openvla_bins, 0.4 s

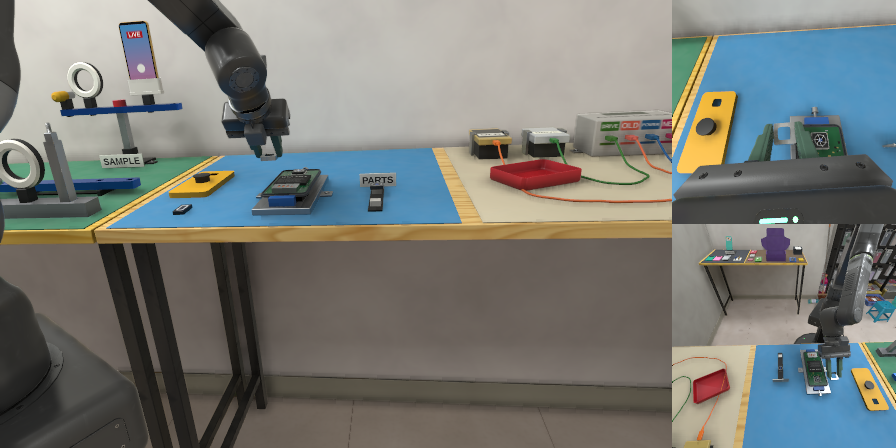R -132 -145 878, 8 43 90, 100 -4 -7, 30. Camera 1100, -6 -94 -35

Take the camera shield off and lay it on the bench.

89 153 146 126 117 123 55
